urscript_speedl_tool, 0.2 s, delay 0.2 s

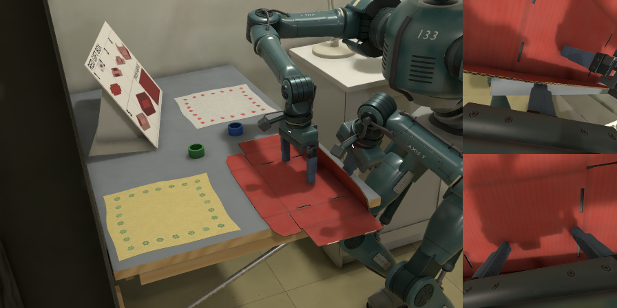R 120 693 1153, -1 100 0, -42 0 91, 110. L 226 660 1069, -18 90 39, -39 -43 82, 0. Base. Camera 1488, -3 49 87, 100 7 0

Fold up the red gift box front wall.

speedl(in_tool([0.000, 0.000, 0.000, 0.00, 0.00, 0.00]), a=5) # right
rq_move(0) # right
speedl(in_tool([0.004, -0.001, 0.002, 0.00, 0.00, 0.00]), a=5) # left
rq_move(249) # left
set_base([0.000, 0.000, 0.00])
